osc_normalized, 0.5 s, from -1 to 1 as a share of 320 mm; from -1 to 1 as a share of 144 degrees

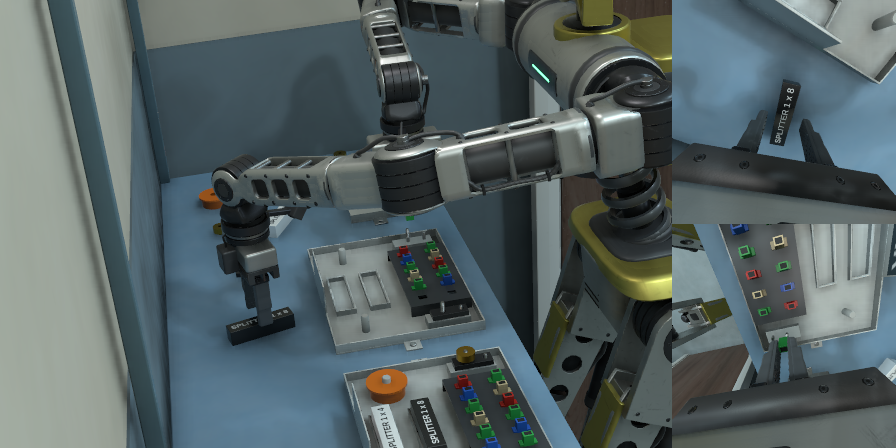R 284 -163 89, 0 -1 -100, 100 0 0, 12. L 550 3 44, 0 0 -100, -23 97 0, 46. Base. Camera 579 1427 897, -10 -88 -46, -98 16 -10

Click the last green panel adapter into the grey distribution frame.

[-0.057, 0.418, -0.010, 0.000, 0.000, 0.000, 0.86, 0.000, 0.000, 0.000, 0.000, 0.000, 0.000, 0.16, 0.000, 0.000, 0.000]
